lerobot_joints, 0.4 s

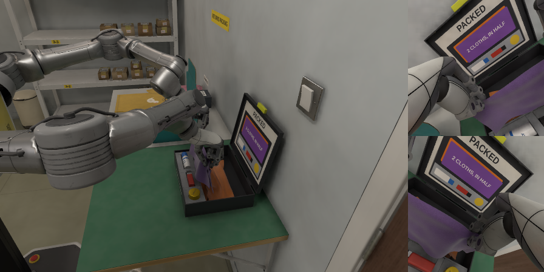R joints 92 46 -88 83 -117 59 -111, 743 -93 174, 7 0 -100, 100 -1 7, 0, tips 16 36 134, 25 51 135, 4 52 135, -11 47 60. L joints 90 46 -82 83 -118 62 -115, 745 88 188, 7 0 -100, -100 1 -7, 0, tips 16 -38 133, 26 -49 134, 8 -49 134, -11 -47 60. Torso joints 694. Base. Camera 563 -743 701, 20 82 -53, 97 -22 2
{"right_j1.pos": 92.4, "right_j2.pos": 45.9, "right_j3.pos": -87.6, "right_j4.pos": 82.9, "right_j5.pos": -116.8, "right_j6.pos": 59.2, "right_j7.pos": -111.5, "right_grip.pos": 0, "right_thumb_x.pos": 16.2, "right_thumb_y.pos": 36.5, "right_thumb_z.pos": 134.0, "right_index_x.pos": 25.4, "right_index_y.pos": 51.1, "right_index_z.pos": 134.7, "right_middle_x.pos": 3.8, "right_middle_y.pos": 51.8, "right_middle_z.pos": 134.6, "right_ring_x.pos": -10.7, "right_ring_y.pos": 46.8, "right_ring_z.pos": 60.2, "left_j1.pos": 90.0, "left_j2.pos": 46.0, "left_j3.pos": -81.7, "left_j4.pos": 82.6, "left_j5.pos": -117.8, "left_j6.pos": 62.0, "left_j7.pos": -115.3, "left_grip.pos": 0, "left_thumb_x.pos": 16.5, "left_thumb_y.pos": -37.6, "left_thumb_z.pos": 133.4, "left_index_x.pos": 25.8, "left_index_y.pos": -49.4, "left_index_z.pos": 134.0, "left_middle_x.pos": 7.7, "left_middle_y.pos": -49.0, "left_middle_z.pos": 134.4, "left_ring_x.pos": -10.9, "left_ring_y.pos": -46.9, "left_ring_z.pos": 60.1, "t1.pos": 694.3, "forward.pos": 0.0, "left.pos": 0.0, "turn_left.pos": 0.0}

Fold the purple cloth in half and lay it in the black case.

{"right_j1.pos": 92.3, "right_j2.pos": 45.9, "right_j3.pos": -87.6, "right_j4.pos": 82.9, "right_j5.pos": -116.8, "right_j6.pos": 59.1, "right_j7.pos": -111.5, "right_grip.pos": 0, "right_thumb_x.pos": 18.2, "right_thumb_y.pos": 58.2, "right_thumb_z.pos": 126.4, "right_index_x.pos": 22.1, "right_index_y.pos": 41.2, "right_index_z.pos": 130.8, "right_middle_x.pos": 5.2, "right_middle_y.pos": 42.8, "right_middle_z.pos": 129.6, "right_ring_x.pos": -10.6, "right_ring_y.pos": 46.2, "right_ring_z.pos": 60.5, "left_j1.pos": 90.0, "left_j2.pos": 45.8, "left_j3.pos": -81.7, "left_j4.pos": 82.5, "left_j5.pos": -117.9, "left_j6.pos": 62.0, "left_j7.pos": -115.2, "left_grip.pos": 0, "left_thumb_x.pos": 18.4, "left_thumb_y.pos": -56.2, "left_thumb_z.pos": 127.3, "left_index_x.pos": 22.3, "left_index_y.pos": -41.0, "left_index_z.pos": 130.4, "left_middle_x.pos": 5.6, "left_middle_y.pos": -41.1, "left_middle_z.pos": 130.0, "left_ring_x.pos": -10.8, "left_ring_y.pos": -47.0, "left_ring_z.pos": 60.1, "t1.pos": 694.3, "forward.pos": 0.0, "left.pos": 0.0, "turn_left.pos": 0.0}
